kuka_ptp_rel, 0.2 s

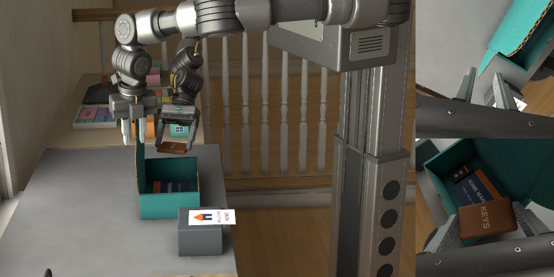R joints 25 66 -74 119 -11 -23 -123, 392 -267 122, 46 49 -74, 71 -71 -3, 89. L joints 91 -10 -109 57 -66 14 -115, 577 -57 249, -1 -14 -99, -100 8 0, 30. Torso joints 889. Base. Camera 1052 1465 863, -38 -85 -36, -91 42 -3

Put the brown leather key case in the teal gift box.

R: PTP_REL {A1 4.07, A2 -6.41, A3 0.21, A4 -3.17, A5 -5.93, A6 0.88, A7 -1.24}
R: GRIP(78.9)
L: PTP_REL {A1 0.02, A2 0.06, A3 0.07, A4 0.20, A5 -0.02, A6 -0.11, A7 0.12}
